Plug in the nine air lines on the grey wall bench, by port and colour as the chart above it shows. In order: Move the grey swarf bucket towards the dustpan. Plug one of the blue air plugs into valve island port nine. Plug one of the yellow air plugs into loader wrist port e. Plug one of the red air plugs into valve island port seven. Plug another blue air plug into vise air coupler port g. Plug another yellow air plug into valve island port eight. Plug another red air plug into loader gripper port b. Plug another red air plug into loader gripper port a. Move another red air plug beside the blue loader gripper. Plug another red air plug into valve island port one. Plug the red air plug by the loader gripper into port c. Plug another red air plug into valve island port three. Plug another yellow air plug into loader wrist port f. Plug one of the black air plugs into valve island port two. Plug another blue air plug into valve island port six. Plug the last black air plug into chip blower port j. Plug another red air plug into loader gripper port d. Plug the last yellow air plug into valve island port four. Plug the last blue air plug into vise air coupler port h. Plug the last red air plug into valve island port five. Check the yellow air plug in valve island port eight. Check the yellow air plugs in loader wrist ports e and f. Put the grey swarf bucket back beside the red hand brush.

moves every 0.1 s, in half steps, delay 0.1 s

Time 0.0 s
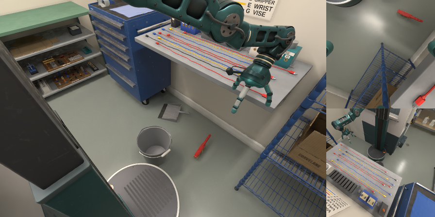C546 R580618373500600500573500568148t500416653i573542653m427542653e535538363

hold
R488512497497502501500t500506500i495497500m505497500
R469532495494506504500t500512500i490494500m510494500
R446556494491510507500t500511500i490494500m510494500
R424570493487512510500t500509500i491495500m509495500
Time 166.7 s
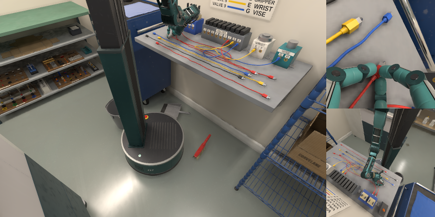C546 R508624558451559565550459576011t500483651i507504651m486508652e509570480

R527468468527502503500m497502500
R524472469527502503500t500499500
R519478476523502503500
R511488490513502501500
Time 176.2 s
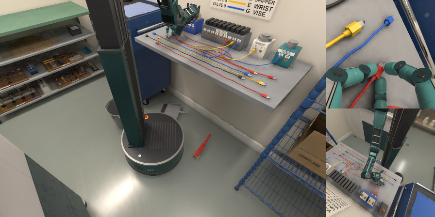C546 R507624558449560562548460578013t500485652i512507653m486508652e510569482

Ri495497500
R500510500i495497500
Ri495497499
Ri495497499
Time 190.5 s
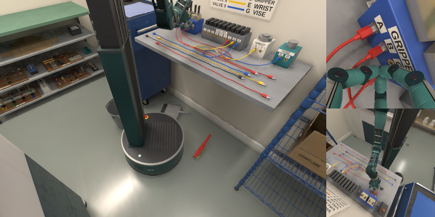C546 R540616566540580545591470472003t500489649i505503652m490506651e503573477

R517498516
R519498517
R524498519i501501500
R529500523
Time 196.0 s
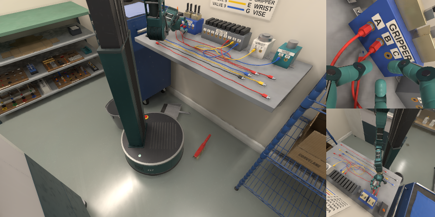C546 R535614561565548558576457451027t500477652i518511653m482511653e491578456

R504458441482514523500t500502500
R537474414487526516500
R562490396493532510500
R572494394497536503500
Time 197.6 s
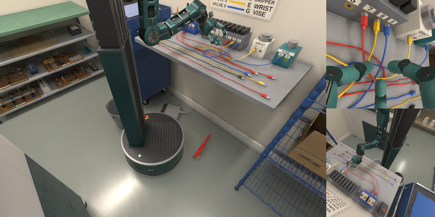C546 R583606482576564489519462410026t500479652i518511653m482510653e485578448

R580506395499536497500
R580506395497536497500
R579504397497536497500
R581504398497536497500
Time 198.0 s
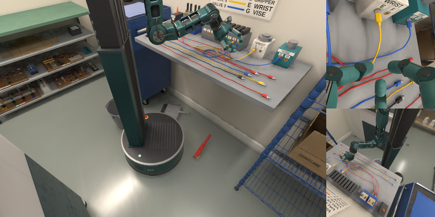C546 R597608463573563473499462408026t500479652i518511653m482510653e492578450

R581506398499538497500
R579506397499536497500
R577508403497534497500
R569512410497530497500
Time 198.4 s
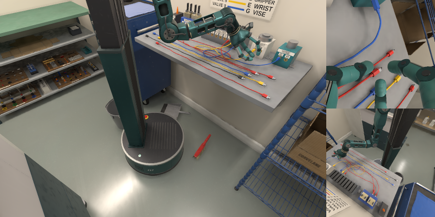C546 R613609442564562455475461411026t500479652i518511653m482510653e507577450

R548528440498522499500
R523540471
R506530492
hold
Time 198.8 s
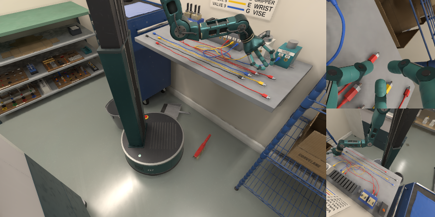C546 R623614428556561444461460417026t500479652i518511653m482510653e518573448

R499500502
hold
R504504500
R516514489
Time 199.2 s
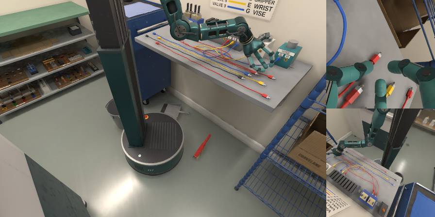C546 R623615428557561445461460417026t500479652i518511653m482510653e518573448

R528522480
R534532476
R531534479
R517534486
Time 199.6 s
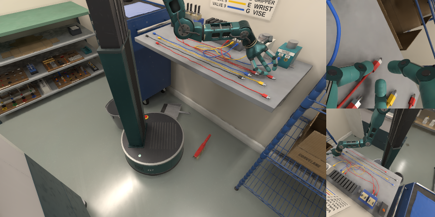C546 R628620425557561444461460417026t500479652i518511653m482510653e523571447

R504526495
R498516499500500500500
R496516500t500498501
Rm498501501
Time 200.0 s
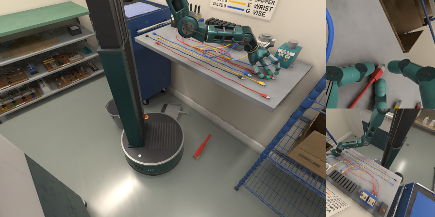C546 R631623423558560444461460417024t500480651i518511653m483510652e526570446

R497514503t500497502
Rm497502501
hold
R496514500t500495502
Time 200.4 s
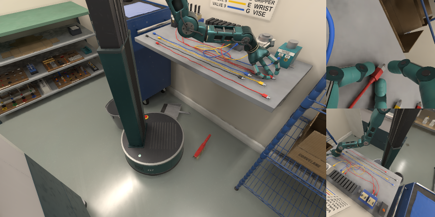C546 R631624423558560444461460417023t500481652i518511653m483510652e526570446

Rm496502501
Rt500502501i495497500m502499501
Rt500503501
Rt500503501m503498501
Ri495497500m501500501
Rt500498501i495497500m498501501
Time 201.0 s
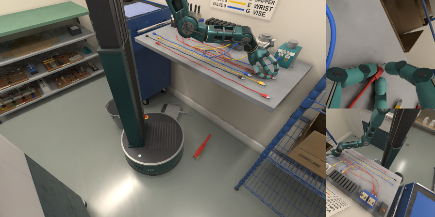C546 R631624423558560444461460417015t500485652i514508653m486508652e526570446

Rt500498500i495497500m498501500
Ri495497499
Ri495497499
Ri495497500
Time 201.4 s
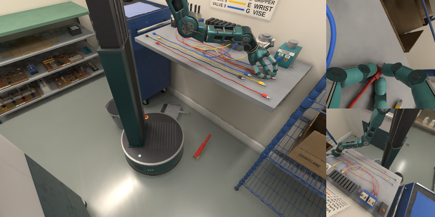C546 R631624423558560444461460417011t500484652i508505653m486508652e526570446

hold
Ri496498500
Rt500503499i494497496m504498498
Rt500505498i492495494m507496497
Ri493496495m506497498
hold
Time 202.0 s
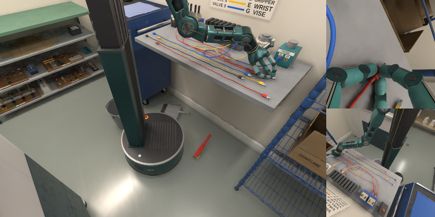C546 R631624423558560444461460417007t500485651i505503652m487508651e526570446

Rt500503499m505497498
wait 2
R497506503i494497496m504498498
R494500504t500499500i501501498m501500499
R486486513t500495501i510506500m497502501
R477470523t500494501i514508501m495503501
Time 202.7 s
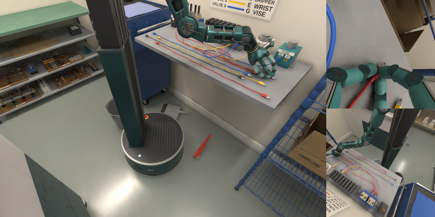C546 R630624424557560444461460417008t500484652i504503651m487508651e526570446

R472458529t500495501m495503501
R471460527
R482474516
R494490504
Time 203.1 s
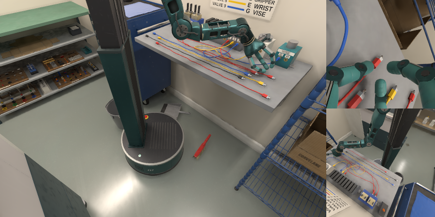C546 R625616429557561445461460417025t500479653i518510652m482510652e520573448

hold
hold
R512514488500502500500
R523524477
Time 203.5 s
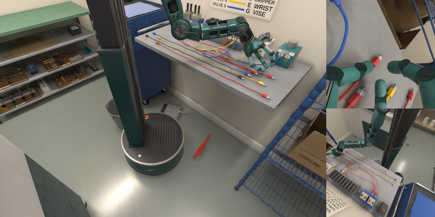C546 R625616429557561444461460417026t500479653i518510652m482511652e519573448

R528534475500502500500
R524536480
R514534488
R504526495
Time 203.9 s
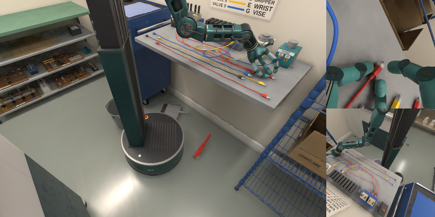C546 R630623424556561444460460417026t500479653i518510652m482511652e525571447

R497516501
Rt500497501
Rm498501501
Rt500496501
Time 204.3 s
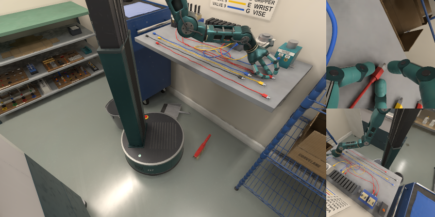C546 R630624424557560443460460418023t500481651i518510652m483510651e526570447

Rt500500501i498499500m500500501
Rt500502501i496498500m502499501
hold
Rt500503501i496498500m502499501
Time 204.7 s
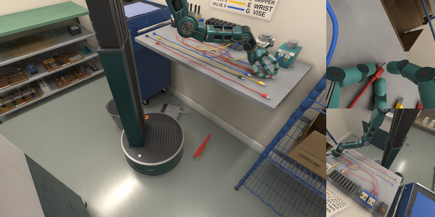C546 R630624424557560443460460418018t500484652i516509652m485509652e526570447

Rt500498501i496498500m498501501
Ri496498500
Ri496498500
R496512498i496498500
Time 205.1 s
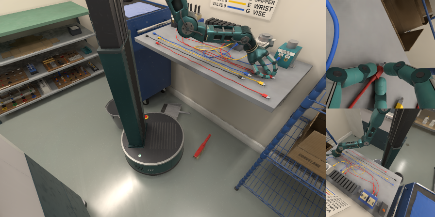C546 R630624424557560443460460418014t500485652i512507652m486508652e526570447

Ri496498500
Ri496497500
Ri495497500
Ri495497500
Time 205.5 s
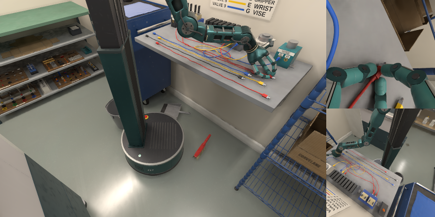C546 R630624424557560444460460417011t500484652i508504653m486508652e526570447

Ri495497500
Rt500503499i493496496m504497498
Rt500506498i491495494m507496497
Rt500505498i492496494m506496497
Rm505497498
hold
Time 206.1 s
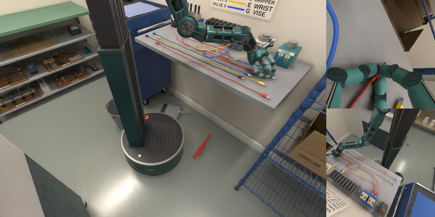C546 R630624424557560443460460418007t500486651i505503653m487508651e526570447

hold
R497512501t500519493i503502500m514492493
Rt500519494i505503501
Rt500517494i505503501
hold
R496512498t500514493i499499500m515491492
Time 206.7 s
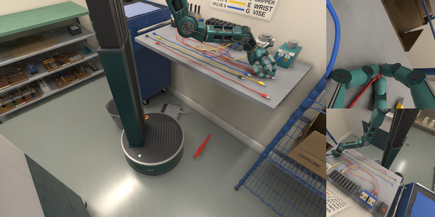C546 R630624424557560444460460417008t500489653i509505653m487508652e526570447

hold
hold
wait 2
R496494498
R496478498
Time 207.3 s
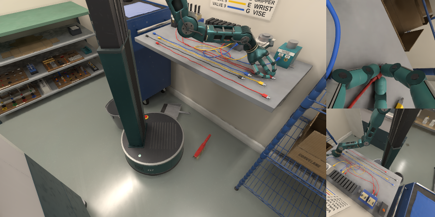C546 R630624425557560444460460417007t500489653i508505653m486508652e526570447

R499466497i499499500
R500462500t500510495
R499474502
hold
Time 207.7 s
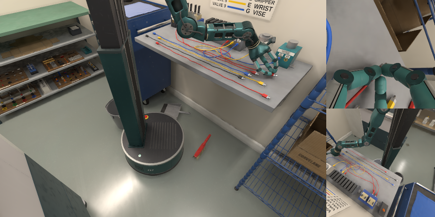C546 R630618424556561444460460417004t500493651i508505653m487507652e525571447

Rt500509495
Rm515492491
R499498502
R490484513500488500500
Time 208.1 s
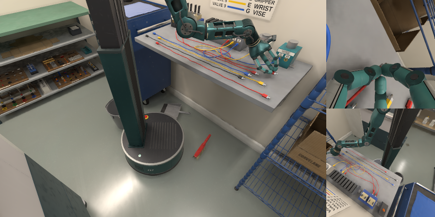C546 R630617424556561444460460417004t500493652i508505654m487507652e525571447

R479468528500474500500
R466450542500460500500
R460438552500452500500
R457432558500446500500
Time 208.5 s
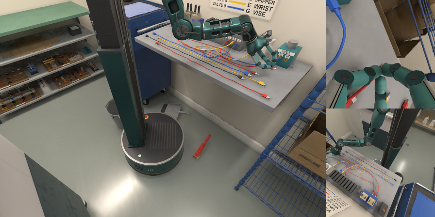C546 R626611430564561453474460412004t500493652i508505654m487507652e519573447

R459432561500444500500
R452440571500444500500
R440452583500448500500
R429472593500456500500
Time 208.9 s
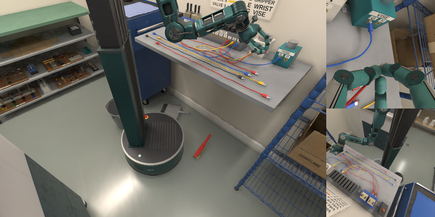C546 R616596446578560485513460409004t500493652i508505654m487507652e510576447

R421492601500462500500
R417508606502468501500
R417514606501470503500
R419514607500472500500
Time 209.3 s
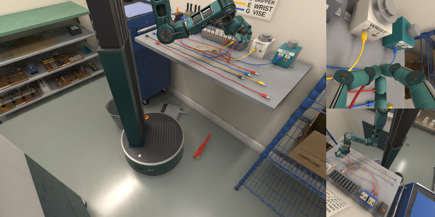C546 R602594464580560503534460415004t500493652i508505654m487507652e501578449

R420514605500472500500
R419514602502472501500
R419512602502472501500
R418514604500472500500
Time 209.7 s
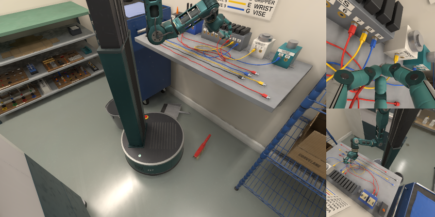C546 R583598489577561521552460424004t500493652i508505654m487507652e486578449

R420514605500472500500
R420516605502472501500
R424516604501470503500
R437526595498468504500
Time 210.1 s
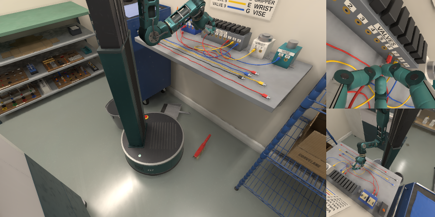C546 R568600508573560533564460434004t500493652i508505654m487507652e483578446

R454532585498466504500
R472536569498466504500
R486536557498470506500
R497536547498474506500
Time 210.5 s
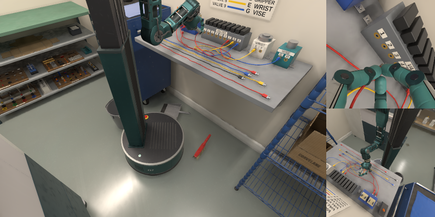C546 R557606526562562547577460451004t500493652i508505654m487507652e487578447

R505532544498480506500
R516524538498488504500
R522516529
R517510516500498500500
